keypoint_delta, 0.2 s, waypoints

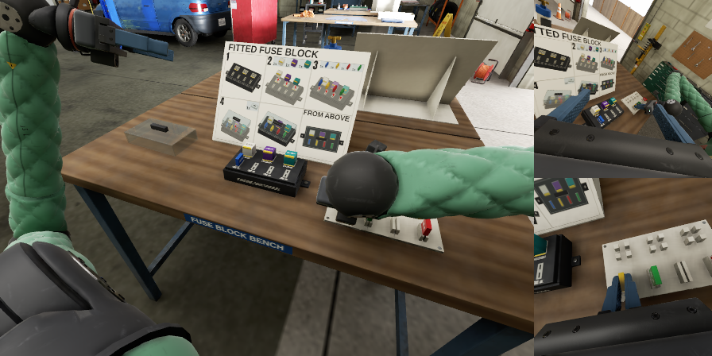R 168 369 362, 22 77 59, 93 0 -36, 8. L -191 102 497, 94 28 19, 27 -28 -92, 110. Camera 407, 0 63 77, 100 0 0

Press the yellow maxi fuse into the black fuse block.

R500495500507500496493500502 L500500500500500500500500500
